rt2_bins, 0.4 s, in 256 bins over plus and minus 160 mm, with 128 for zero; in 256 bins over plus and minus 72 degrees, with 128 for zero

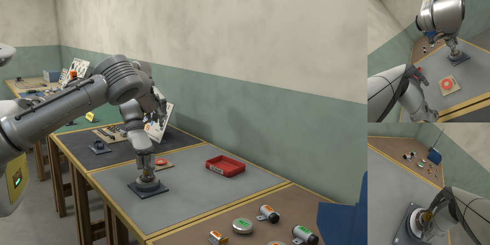R 518 43 64, 0 0 -100, 19 -98 0, 13, tips 16 30 122, 18 71 124, 6 47 79, -11 44 72. L 586 323 158, 1 -2 -100, -50 87 -2, 44, tips 12 -9 134, 16 -93 135, 7 -47 80, -10 -43 71. Base. Camera 421 -1002 556, 20 93 -29, 98 -22 -1

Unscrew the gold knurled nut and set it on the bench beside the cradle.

0 128 128 128 128 128 147 255 129 135 126 129 120 124 128 128 125 128 128 126 128 128 128 128 128 128 146 128 128 128 128 128 128 128 128 128 128 128 128 128 128 128
